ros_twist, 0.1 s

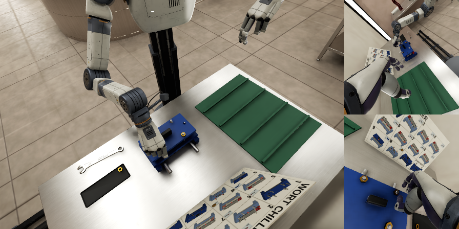R 589 -193 107, 0 0 -100, 98 18 0, 15, tips 17 26 107, 17 68 107, 6 43 74, -10 40 65, -21 39 60. L 388 243 347, 0 0 -100, -37 93 0, 70, tips 15 -5 125, 24 -89 125, 6 -89 125, -10 -40 66, -22 -40 59. Base. Camera 898 -171 745, -57 9 -82, 29 95 -10

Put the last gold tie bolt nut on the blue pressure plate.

right_twist: {linear: {x: -0.010, y: -0.238, z: 0.054}, angular: {x: -0.01, y: 0.08, z: 1.40}}
right_gripper: {position: 0.015}
right_thumb: {thumb_x: 0.000, thumb_y: 0.000, thumb_z: 0.000}
right_index: {index_x: 0.000, index_y: 0.000, index_z: 0.000}
right_middle: {middle_x: 0.000, middle_y: 0.000, middle_z: 0.000}
right_ring: {ring_x: 0.000, ring_y: 0.000, ring_z: 0.000}
right_little: {little_x: 0.000, little_y: 0.000, little_z: 0.000}
left_twist: {linear: {x: 0.000, y: 0.000, z: 0.000}, angular: {x: 0.00, y: 0.00, z: 0.00}}
left_gripper: {position: 0.070}
left_thumb: {thumb_x: 0.000, thumb_y: 0.000, thumb_z: 0.000}
left_index: {index_x: 0.000, index_y: 0.000, index_z: 0.000}
left_middle: {middle_x: 0.000, middle_y: 0.000, middle_z: 0.000}
left_ring: {ring_x: 0.000, ring_y: 0.000, ring_z: 0.000}
left_little: {little_x: 0.000, little_y: 0.000, little_z: 0.000}
cmd_vel: {linear: {x: 0.000, y: 0.000}, angular: {z: 0.00}}
